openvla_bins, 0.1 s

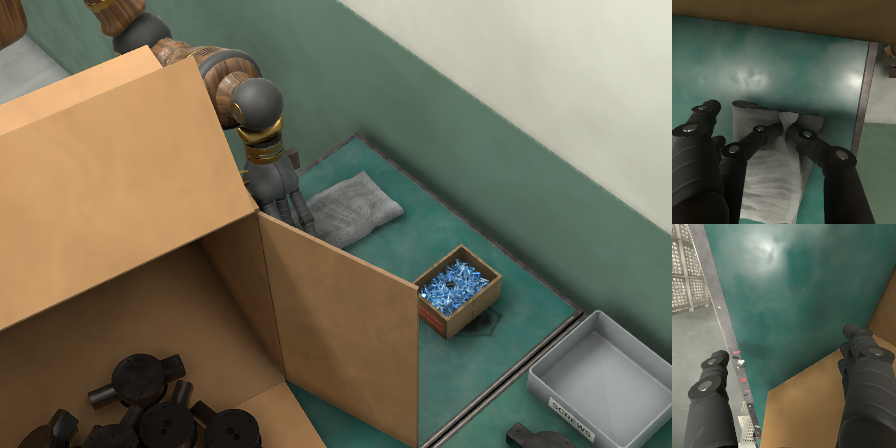R -575 446 1403, 5 62 79, 75 -55 38, 126, tips 0 -75 145, 23 74 147, 0 74 147, -23 74 147. L -93 11 1766, 9 79 60, -56 -46 69, 1, tips 0 12 143, 23 -78 145, 0 -7 145, -23 -78 145. Camera 2166, -6 -62 -79

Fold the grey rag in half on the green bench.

128 128 128 128 128 128 255 128 128 128 128 128 128 128 128 128 128 128 128 127 128 128 125 129 127 0 128 133 131 128 122 126 128 121 134 128 123 125
